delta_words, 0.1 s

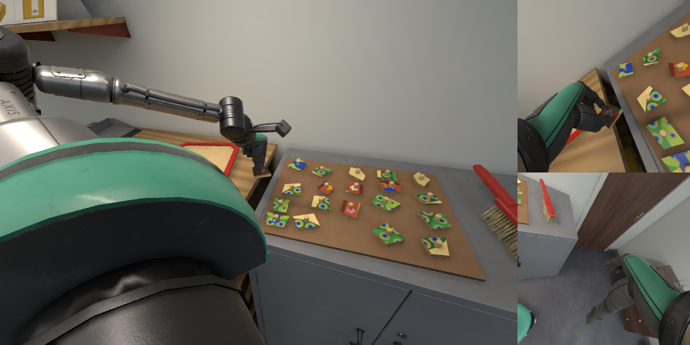R 396 152 -206, 0 100 -1, 87 0 50, 96, tips 15 -12 123, 21 106 124, 4 106 125, -13 107 122, -28 104 102. L -22 368 515, 0 100 1, -28 1 -96, 0, tips 15 -37 125, 16 -60 125, 7 -44 67, -10 -41 59, -21 -40 54. Base. Head 60 35. Camera 1357, -4 60 80, 100 7 0

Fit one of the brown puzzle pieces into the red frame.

R right 0t500500500i500500500r500500500 L left 27 away 23 ccw 16 open 1t501494498i501506498m500500500r500500500l500500500 B500500500 E500500
